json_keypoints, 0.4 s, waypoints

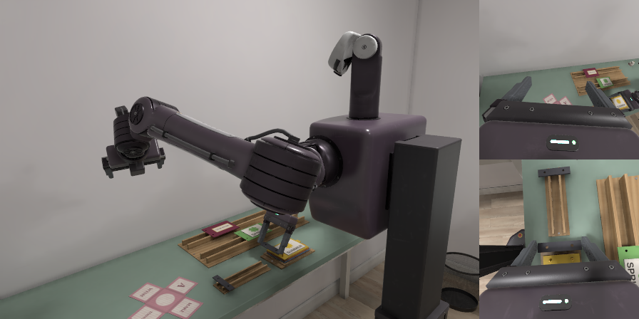R 348 46 67, 0 51 -86, 100 0 0, 90. L 400 471 420, 78 -29 -56, -30 -95 8, 110. Base. Camera -410 780 648, 76 -61 -25, -63 -77 -3
{"right": {"points": [347.6, -14.5, 170.8, 293.4, 46.4, 67.2, 402.9, 46.2, 67.6]}, "left": {"points": [307.1, 506.5, 487.2, 380.4, 409.5, 425.2, 420.0, 532.9, 415.2]}, "base": [0.0, 0.0, 0.000]}

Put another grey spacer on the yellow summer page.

{"right": {"points": [348.2, -41.4, 163.5, 295.5, 16.1, 58.1, 401.1, 15.9, 58.1]}, "left": {"points": [307.3, 506.5, 487.1, 380.6, 409.6, 424.9, 420.1, 533.1, 415.1]}, "base": [0.0, -0.1, 0.000]}
